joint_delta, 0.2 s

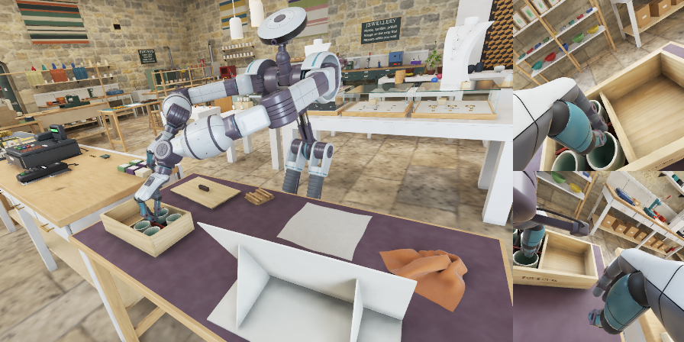R joints 101 50 -88 110 46 -82 83, 753 -210 1014, 0 -1 -100, 94 -34 0, 24, tips 21 36 153, 29 80 154, 6 80 154. L joints 105 14 -104 68 55 -59 79, 913 -44 914, -1 -5 -100, -99 -15 2, 0, tips 20 -48 153, 31 -63 155, 6 -65 154. Torso joints 502. Base. Camera 1232 878 1421, -64 -66 -39, -68 73 -11

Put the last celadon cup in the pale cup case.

R500500500500500500500499t500500500i500500500m500499500 L499501500501498500501500t508473489i498515493m500506497 B500500500
